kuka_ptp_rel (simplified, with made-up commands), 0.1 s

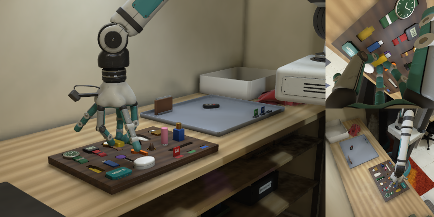R joints -41 45 90 0 45 141, 507 388 862, 0 -1 -100, -17 -99 1, 18, tips 0 -17 147, 113 -36 129, 9 14 148, -10 14 147, -111 -36 131. Torso joints 680. Base. Camera -108 1140 1179, 52 -82 -24, -85 -53 -1

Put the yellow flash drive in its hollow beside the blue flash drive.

PTP_REL {A1 -1.04, A2 2.53, A3 -3.64, A4 -0.03, A5 1.12, A6 1.49}
GRIP(3.1)
